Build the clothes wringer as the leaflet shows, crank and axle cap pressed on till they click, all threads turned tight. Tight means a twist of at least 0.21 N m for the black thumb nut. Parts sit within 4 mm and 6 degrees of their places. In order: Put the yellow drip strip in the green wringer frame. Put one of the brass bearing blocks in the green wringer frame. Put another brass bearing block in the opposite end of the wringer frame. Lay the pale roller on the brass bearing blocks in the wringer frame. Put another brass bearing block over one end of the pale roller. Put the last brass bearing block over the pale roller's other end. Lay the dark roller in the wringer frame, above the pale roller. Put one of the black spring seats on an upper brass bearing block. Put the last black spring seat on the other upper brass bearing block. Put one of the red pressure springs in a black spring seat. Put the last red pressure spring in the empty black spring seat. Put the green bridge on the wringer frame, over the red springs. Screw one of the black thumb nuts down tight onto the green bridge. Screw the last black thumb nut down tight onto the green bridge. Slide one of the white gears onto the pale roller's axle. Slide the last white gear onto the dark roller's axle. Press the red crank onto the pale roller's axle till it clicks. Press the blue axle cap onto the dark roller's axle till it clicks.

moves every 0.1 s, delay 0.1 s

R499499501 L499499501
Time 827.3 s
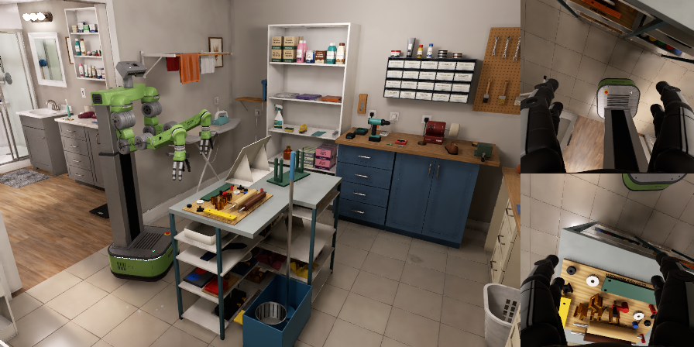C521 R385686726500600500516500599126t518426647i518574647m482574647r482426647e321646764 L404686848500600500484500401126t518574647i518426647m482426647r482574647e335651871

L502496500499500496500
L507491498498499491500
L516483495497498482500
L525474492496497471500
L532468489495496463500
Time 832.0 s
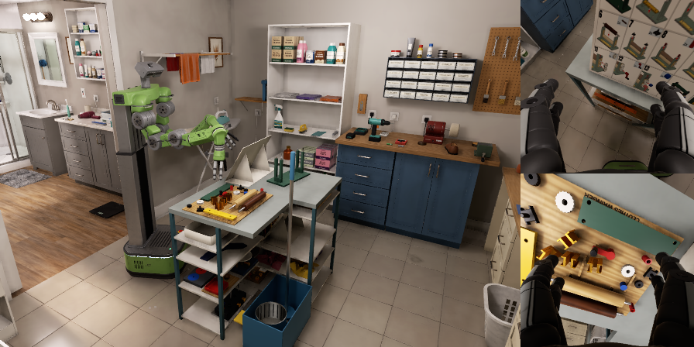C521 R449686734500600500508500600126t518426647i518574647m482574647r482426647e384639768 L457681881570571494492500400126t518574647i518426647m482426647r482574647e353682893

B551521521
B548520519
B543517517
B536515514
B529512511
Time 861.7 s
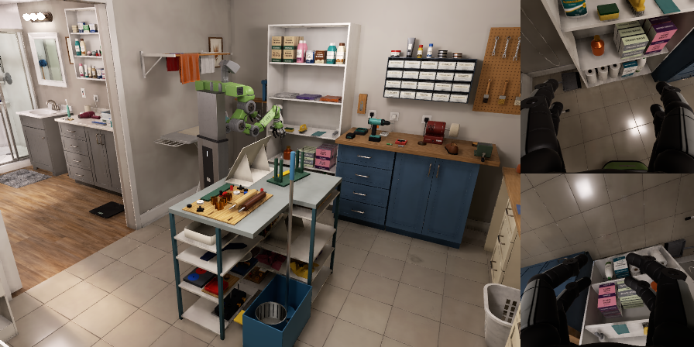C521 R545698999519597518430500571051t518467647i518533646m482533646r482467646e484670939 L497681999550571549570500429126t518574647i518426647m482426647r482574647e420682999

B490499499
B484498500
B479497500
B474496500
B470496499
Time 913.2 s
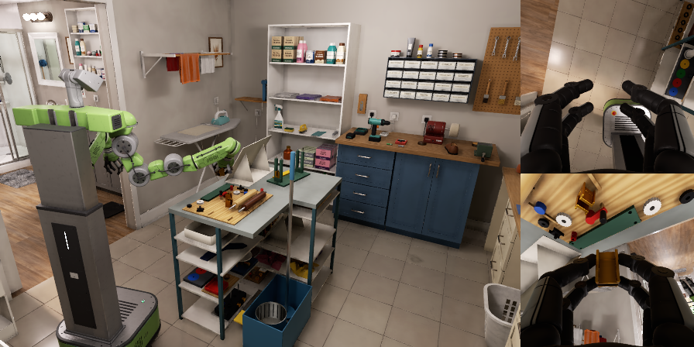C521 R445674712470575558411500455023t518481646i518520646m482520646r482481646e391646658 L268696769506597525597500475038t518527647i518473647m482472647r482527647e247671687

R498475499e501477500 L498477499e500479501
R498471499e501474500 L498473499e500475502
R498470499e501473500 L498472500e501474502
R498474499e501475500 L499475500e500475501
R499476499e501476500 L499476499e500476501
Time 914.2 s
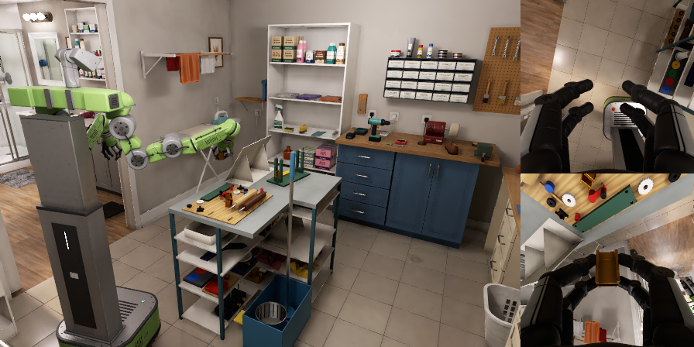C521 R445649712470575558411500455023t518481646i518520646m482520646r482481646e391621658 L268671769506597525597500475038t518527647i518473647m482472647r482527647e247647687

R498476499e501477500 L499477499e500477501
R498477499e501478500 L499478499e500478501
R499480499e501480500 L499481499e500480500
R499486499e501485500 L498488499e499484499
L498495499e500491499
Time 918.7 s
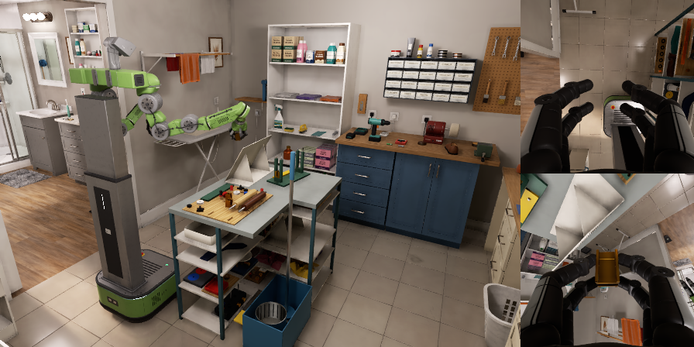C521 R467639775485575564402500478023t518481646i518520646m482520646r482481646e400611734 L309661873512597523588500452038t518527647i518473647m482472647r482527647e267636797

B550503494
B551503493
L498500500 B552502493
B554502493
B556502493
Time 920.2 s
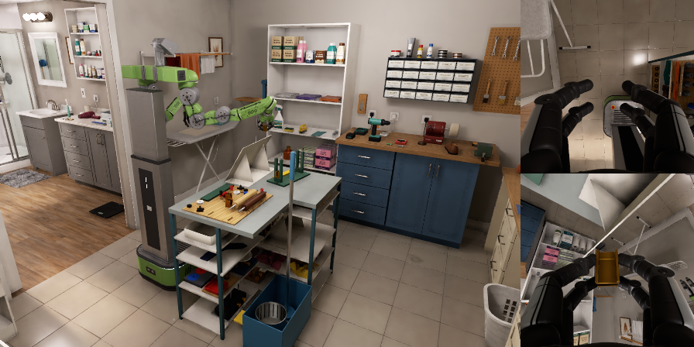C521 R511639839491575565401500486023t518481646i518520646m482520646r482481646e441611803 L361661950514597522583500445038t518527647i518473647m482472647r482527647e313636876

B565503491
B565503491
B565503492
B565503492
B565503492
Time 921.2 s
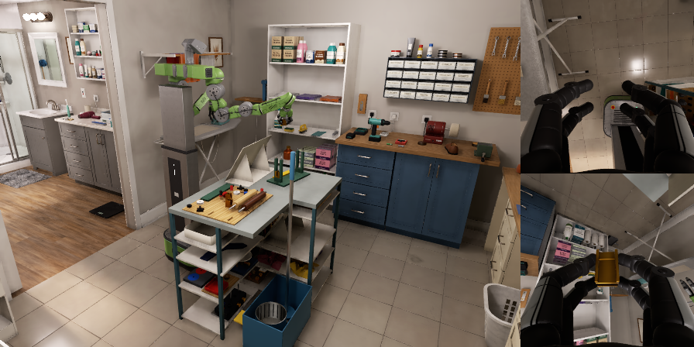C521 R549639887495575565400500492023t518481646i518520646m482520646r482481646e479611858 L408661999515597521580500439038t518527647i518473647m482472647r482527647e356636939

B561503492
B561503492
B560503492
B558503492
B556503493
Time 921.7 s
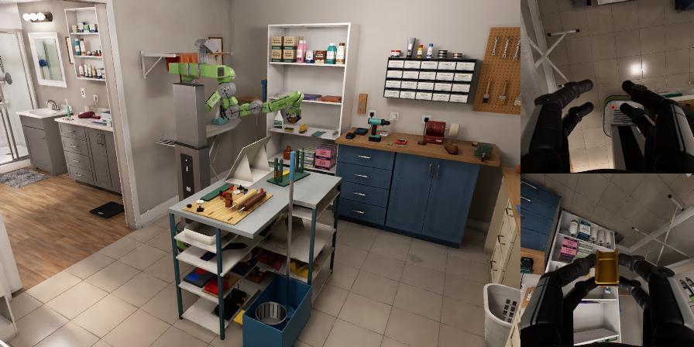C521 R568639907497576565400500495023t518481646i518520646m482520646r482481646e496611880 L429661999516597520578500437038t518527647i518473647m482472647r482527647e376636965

B556503493
B555502493
B552502493
B550502493
B549503493
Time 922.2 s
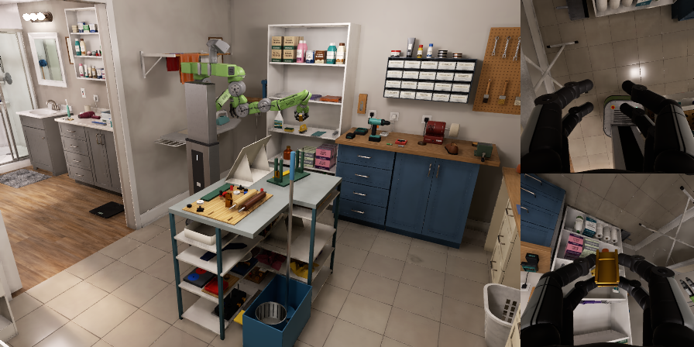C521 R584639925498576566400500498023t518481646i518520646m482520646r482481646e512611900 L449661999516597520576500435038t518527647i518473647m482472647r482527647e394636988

B548502494
B546502494
B543502494
B541503494
B539502495
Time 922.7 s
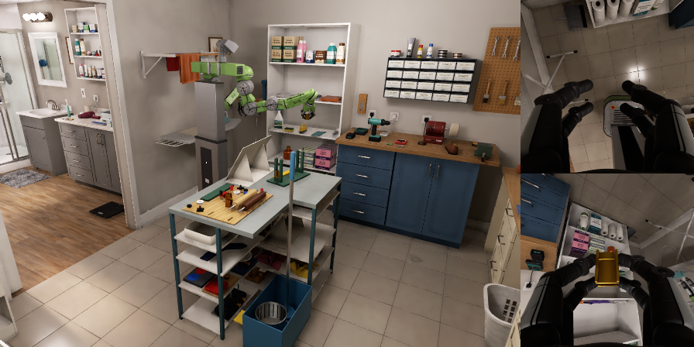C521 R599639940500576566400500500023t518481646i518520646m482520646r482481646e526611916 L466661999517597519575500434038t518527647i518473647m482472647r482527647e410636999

B537502495
B535502496
B533502496
B530501496
B527501496
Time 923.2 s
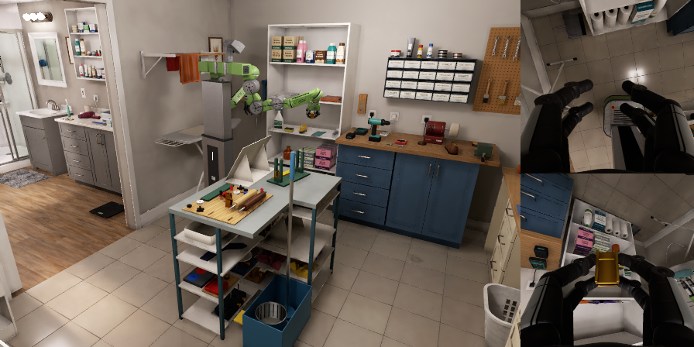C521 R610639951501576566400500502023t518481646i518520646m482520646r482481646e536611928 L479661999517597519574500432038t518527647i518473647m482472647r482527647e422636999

B525501497
B523501497
B520501497
B517501498
B515501498
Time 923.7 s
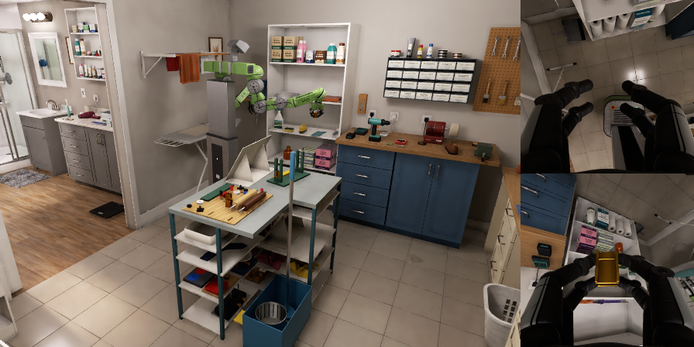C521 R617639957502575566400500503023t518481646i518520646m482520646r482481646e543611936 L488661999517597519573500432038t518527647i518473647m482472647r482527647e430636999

B512501499
B510501499
B507500499
hold
B502500498
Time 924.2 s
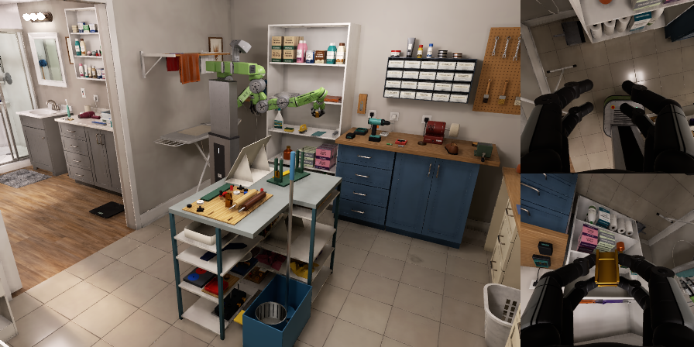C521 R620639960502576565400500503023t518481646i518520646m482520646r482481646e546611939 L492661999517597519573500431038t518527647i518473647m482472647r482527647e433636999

B507502492
B516504480
B526505466
B535507455
B544508445
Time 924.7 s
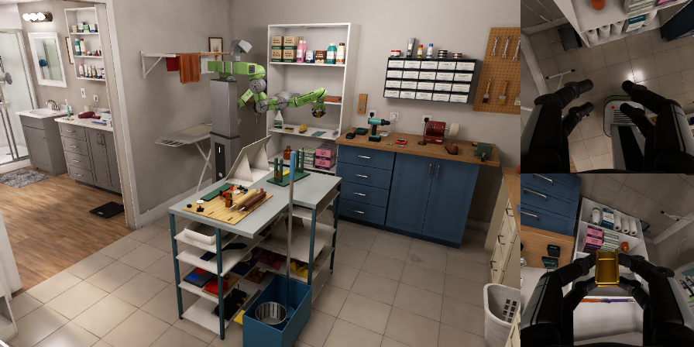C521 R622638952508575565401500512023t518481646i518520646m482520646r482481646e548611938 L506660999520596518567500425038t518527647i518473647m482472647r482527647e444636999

B550509437
B554508432
B555509430
Rt500520491i500472487 B555509429
B553509432
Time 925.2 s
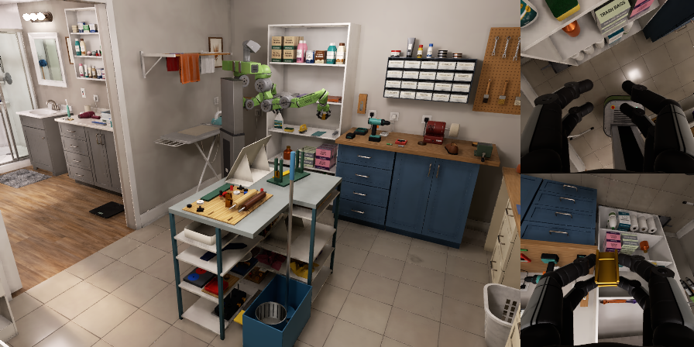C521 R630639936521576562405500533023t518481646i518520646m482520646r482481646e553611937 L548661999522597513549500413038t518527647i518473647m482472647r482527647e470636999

B549508437
B543507445
B536506454
B527505466
B516504479
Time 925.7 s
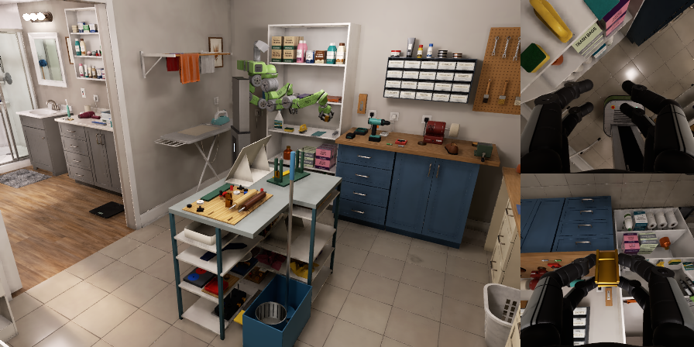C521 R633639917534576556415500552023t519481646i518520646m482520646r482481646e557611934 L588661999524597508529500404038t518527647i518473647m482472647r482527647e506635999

hold
hold
hold
hold
hold
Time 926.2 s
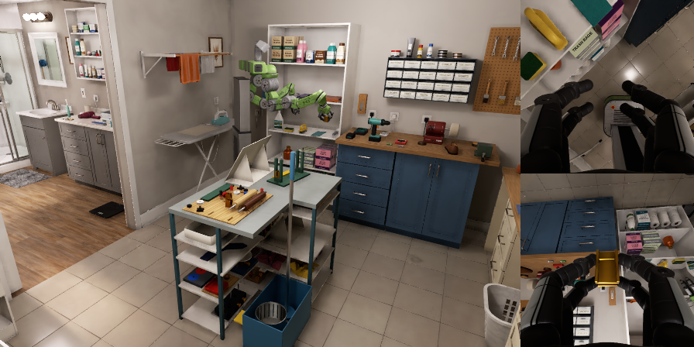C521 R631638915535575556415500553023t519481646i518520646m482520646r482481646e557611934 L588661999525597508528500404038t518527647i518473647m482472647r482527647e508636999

hold
hold
hold
hold
R495498499
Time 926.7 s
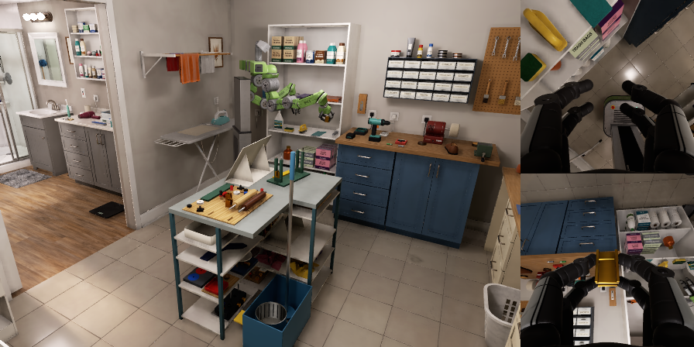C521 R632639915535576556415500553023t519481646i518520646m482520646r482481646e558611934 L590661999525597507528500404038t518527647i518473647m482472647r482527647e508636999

R492500495500504500500
R488502488500509500500
R478506476500518500500 L500500501
R467509466500525500500
R460512459500529500500
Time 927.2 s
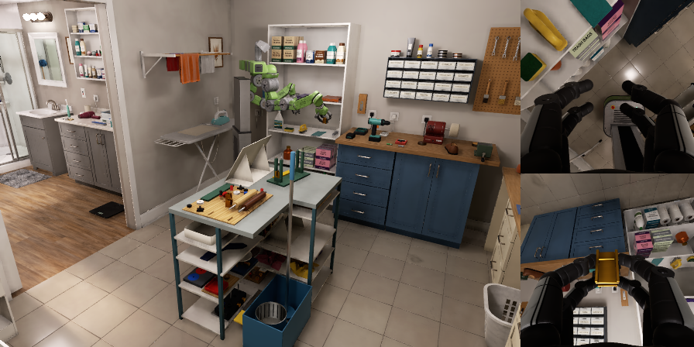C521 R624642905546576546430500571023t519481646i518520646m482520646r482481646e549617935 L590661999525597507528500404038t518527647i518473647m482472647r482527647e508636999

R458512456500531499500
R458513455500532500500
R458514456500532500500
R459514456500532500500
R460514456499533500500
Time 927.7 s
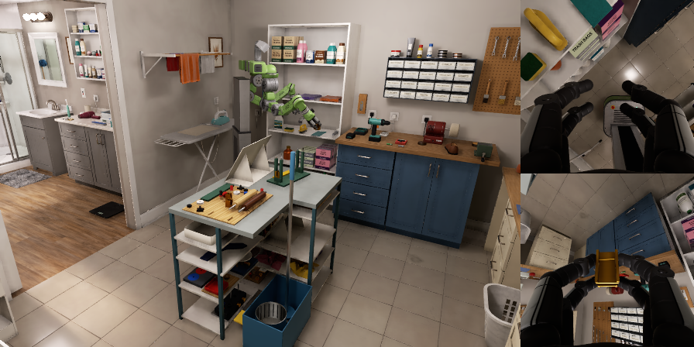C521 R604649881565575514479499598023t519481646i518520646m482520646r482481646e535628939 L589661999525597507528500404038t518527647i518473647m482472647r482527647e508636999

R460513456499533501500
R460513456500533500500
R460513456500532500500
R460513456500532500500
R462512457499531500500
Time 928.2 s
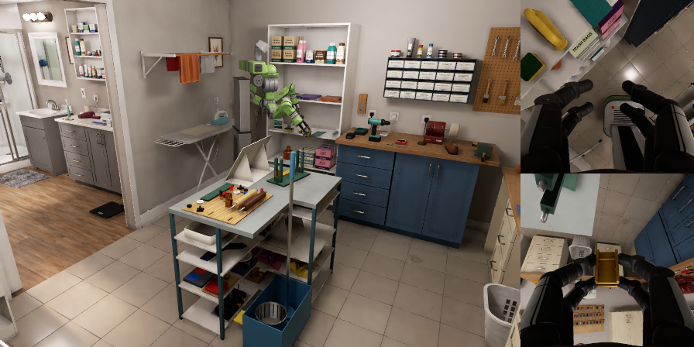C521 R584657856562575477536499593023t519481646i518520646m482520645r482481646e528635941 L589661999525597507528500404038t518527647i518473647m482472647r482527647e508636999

R466512461499529500500
R475508471499522501500
R484504482500515501500
R492501492
R497500498
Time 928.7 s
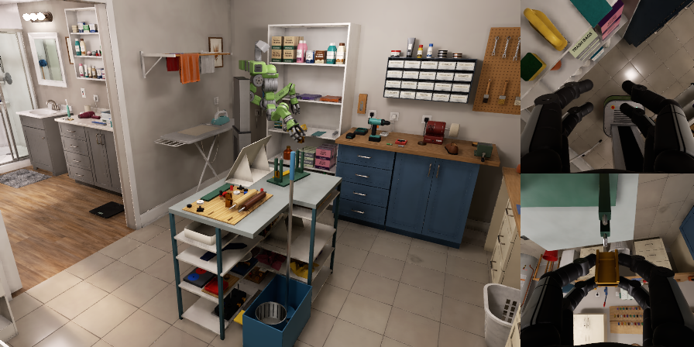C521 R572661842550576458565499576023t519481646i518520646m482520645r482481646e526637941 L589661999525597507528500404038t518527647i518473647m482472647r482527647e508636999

hold
R500498501499500500500
hold
R499498501
hold
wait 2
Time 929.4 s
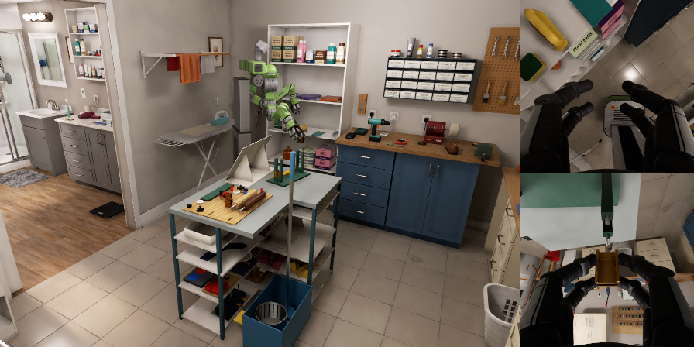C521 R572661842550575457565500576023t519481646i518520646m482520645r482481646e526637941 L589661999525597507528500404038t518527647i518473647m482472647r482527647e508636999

R498498502
hold
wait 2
R500504501500501500500
R500512501
R500524501
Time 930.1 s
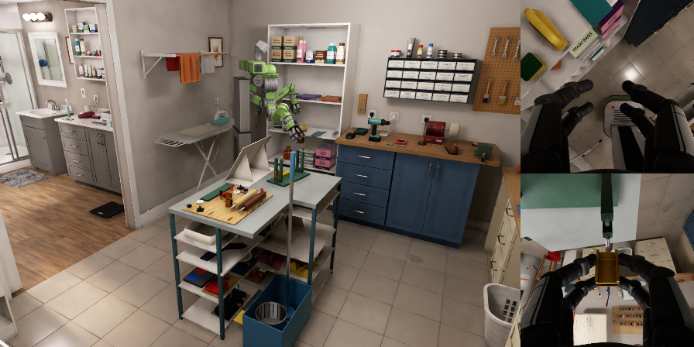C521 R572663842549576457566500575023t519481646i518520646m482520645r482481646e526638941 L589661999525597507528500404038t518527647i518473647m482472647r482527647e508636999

R500532501
R500530501
R499521501
R499512501
R498508502
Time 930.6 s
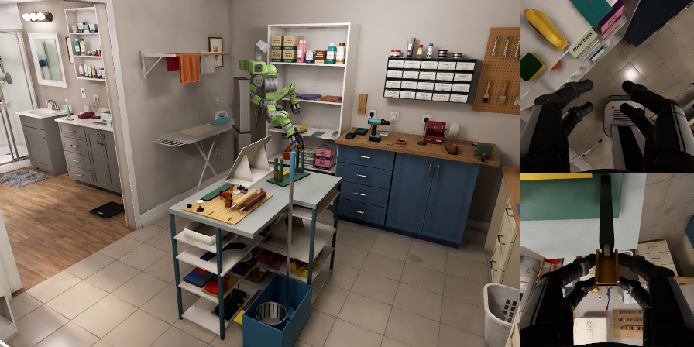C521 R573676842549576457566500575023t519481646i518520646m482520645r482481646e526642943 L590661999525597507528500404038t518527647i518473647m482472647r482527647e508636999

R498503502
R498501501
R499500501
hold
hold
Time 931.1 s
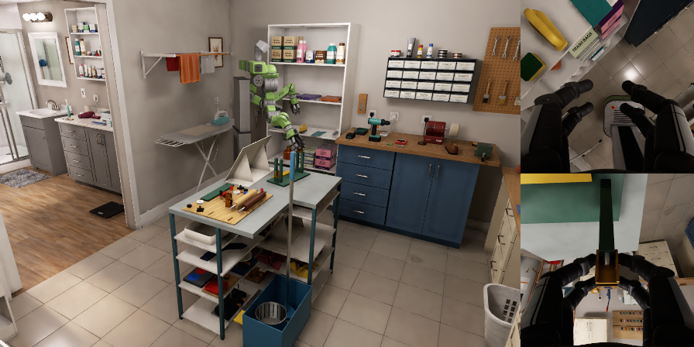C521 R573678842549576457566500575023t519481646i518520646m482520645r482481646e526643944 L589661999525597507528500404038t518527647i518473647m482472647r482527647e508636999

hold
R499503501t500517493i500477491m500477490r500522491
R499509501t500514495i500481493m500481493r500518494
R499520501t500512495i500484494m500484494r500515495
R499529501t500510496i500485495m500486495r500514496
R499537501i501487496m500487495r501512496
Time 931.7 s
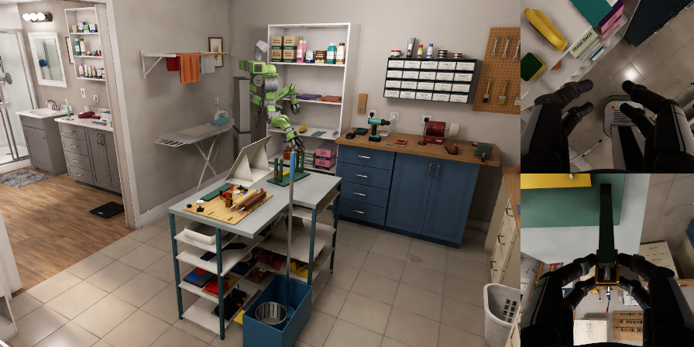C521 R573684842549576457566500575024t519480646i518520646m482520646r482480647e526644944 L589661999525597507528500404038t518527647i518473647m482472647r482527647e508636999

R498538501t500509497i501488497m501488496
R498537501i501489497m501489496r501511497
R498535502
R499527502t500508497m501490496r501510497
R499519502i501490497m501490497
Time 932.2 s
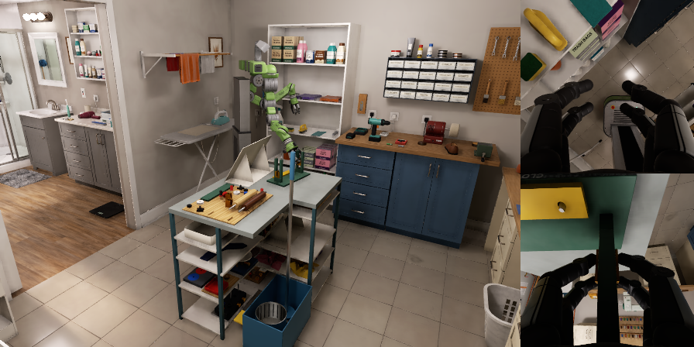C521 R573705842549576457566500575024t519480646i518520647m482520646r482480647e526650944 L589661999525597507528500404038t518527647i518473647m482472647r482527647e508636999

R499510501
R499505501
Rt500507498r501509497
Ri501490497r501509497
Ri501490497m501490497r501509497
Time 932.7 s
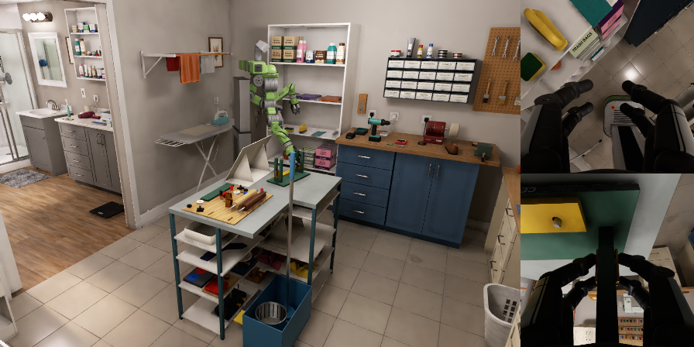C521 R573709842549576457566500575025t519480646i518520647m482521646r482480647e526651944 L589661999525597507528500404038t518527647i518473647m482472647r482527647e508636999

Ri501490497r501509497
Rt500506498i500493498m500493498r500507498
Rt500502499i500497499m500498499r500502499
Rt500499500i500501500m500501500r500499500
Rt500499500i500501500m500501500r500499500
Rt500498500i500502500m500502500r500498500
Rt500498500i500502500m500502500r500498500
Rt500495500i500505500m500505500r500494500
Rm500504500
hold
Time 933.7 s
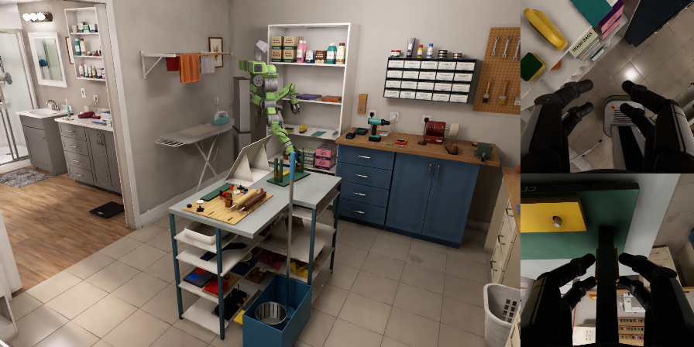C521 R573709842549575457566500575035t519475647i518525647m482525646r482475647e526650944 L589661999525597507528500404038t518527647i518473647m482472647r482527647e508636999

hold
hold
R499495500
R499489500
R499476501
R499463501
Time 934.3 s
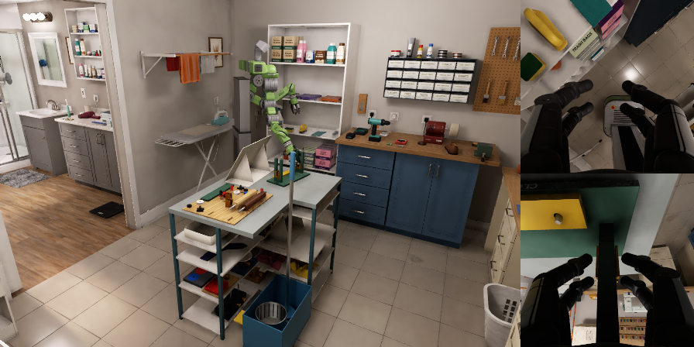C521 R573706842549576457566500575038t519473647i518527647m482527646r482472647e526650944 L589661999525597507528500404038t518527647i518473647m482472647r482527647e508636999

R500450500
R500443501
R500440501
R499440500
R499443500
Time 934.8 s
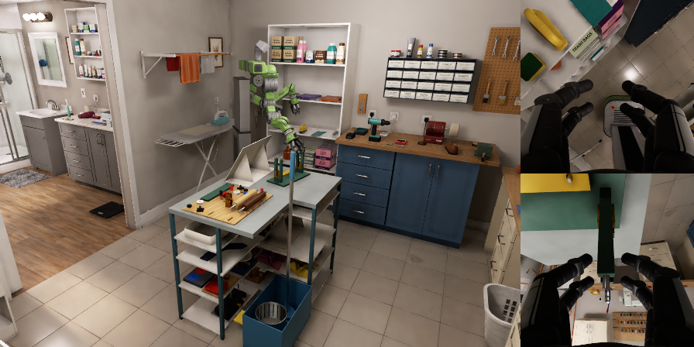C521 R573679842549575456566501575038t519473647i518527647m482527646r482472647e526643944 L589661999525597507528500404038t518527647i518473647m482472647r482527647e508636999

R499448500
R500462500
R500476500
R500488501
R499495501
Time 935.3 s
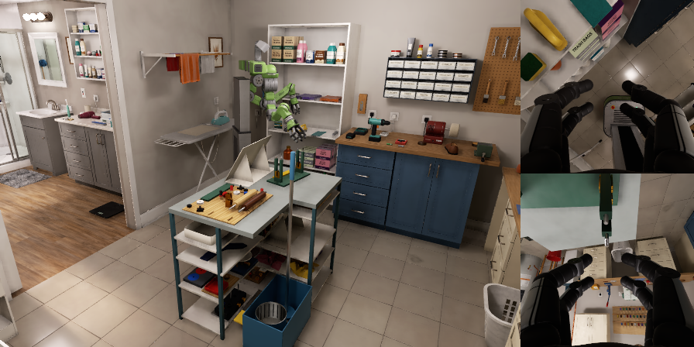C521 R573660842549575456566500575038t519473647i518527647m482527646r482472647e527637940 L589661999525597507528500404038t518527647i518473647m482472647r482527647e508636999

hold
hold
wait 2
B495499504
B487497511
B477494520
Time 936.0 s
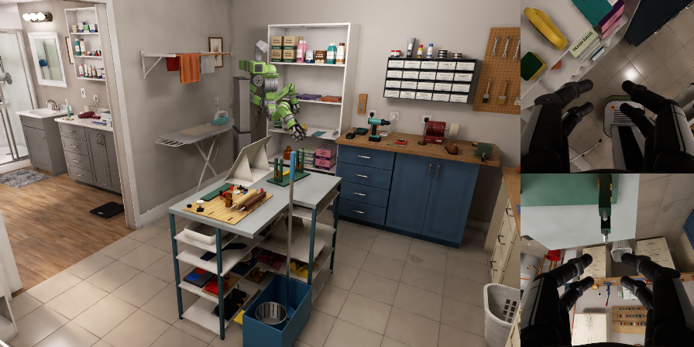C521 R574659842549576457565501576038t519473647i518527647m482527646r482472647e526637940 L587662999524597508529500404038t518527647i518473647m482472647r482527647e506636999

B468491527
B459488534
B451485540
B445483546
B440482551
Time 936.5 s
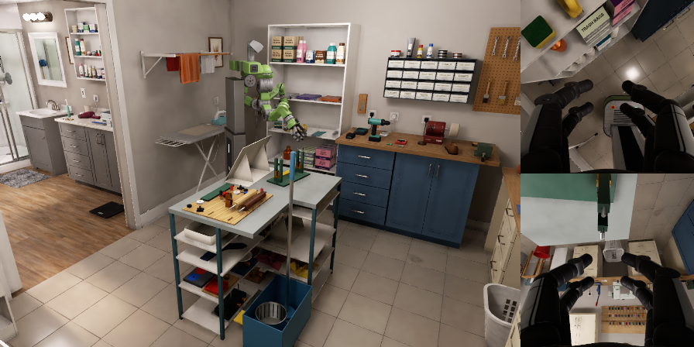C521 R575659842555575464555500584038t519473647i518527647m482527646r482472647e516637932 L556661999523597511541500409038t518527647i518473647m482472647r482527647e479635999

B437481554
B434479556
B433479557
B433479557
B435480556
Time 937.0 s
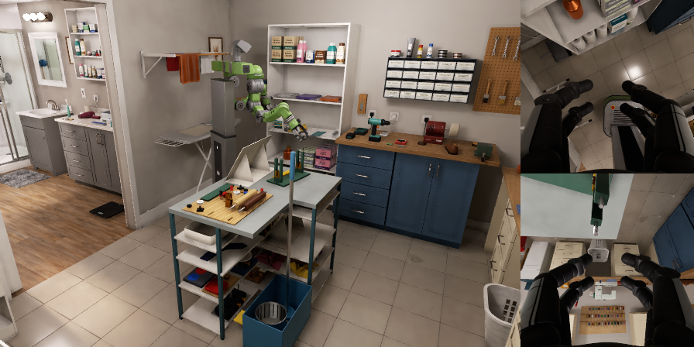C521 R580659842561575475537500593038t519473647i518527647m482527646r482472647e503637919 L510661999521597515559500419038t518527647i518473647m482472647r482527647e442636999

B438481553
B443483549
B449484543
B456487537
B464489531
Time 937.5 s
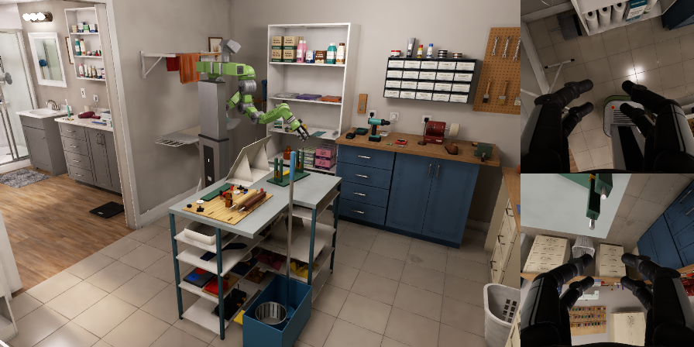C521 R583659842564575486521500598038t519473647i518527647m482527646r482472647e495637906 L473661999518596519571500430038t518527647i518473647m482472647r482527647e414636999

B472492524
B481495516
B491498507
B494499499
B489499493
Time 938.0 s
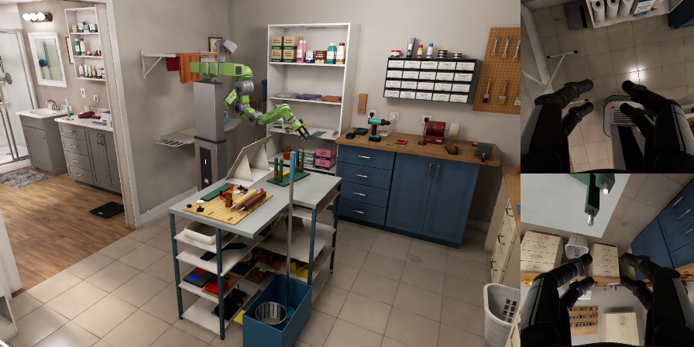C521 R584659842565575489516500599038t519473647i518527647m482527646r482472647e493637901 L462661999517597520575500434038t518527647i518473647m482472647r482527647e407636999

B478498487
B467497481
R494499492501500500500 B457496475
B449495470
B443494467
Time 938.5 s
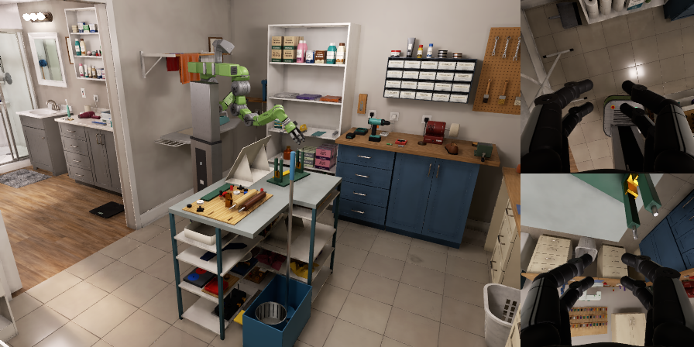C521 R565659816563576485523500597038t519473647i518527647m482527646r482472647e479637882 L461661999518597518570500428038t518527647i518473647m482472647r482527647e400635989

B439494464
B435495462
R500498504 B434495461
B434495461
B435495462
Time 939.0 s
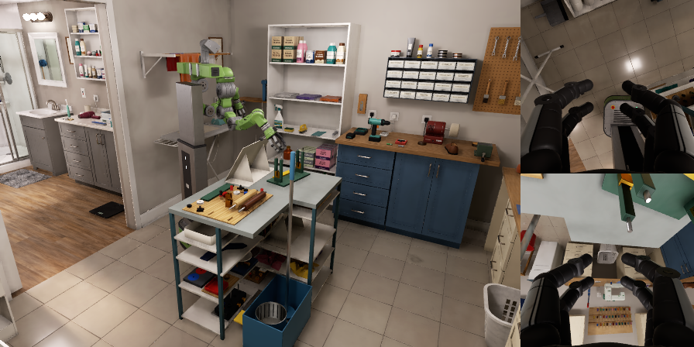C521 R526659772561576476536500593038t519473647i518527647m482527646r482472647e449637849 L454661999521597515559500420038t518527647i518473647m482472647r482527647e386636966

B438495463
B443495466
B451495470
B459496476
B467497481
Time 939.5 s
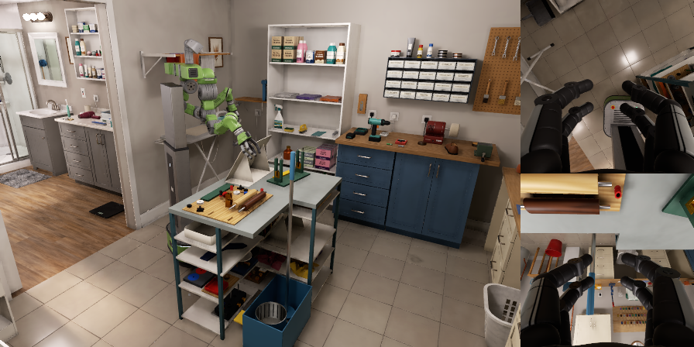C521 R487659738558576470547500588038t519473647i518527647m482527646r482472647e420637824 L444660989523596513550500413038t518527647i518473647m482472647r482527647e372636948

B477498487
B488498492
B495495497
B494486500
B489473501
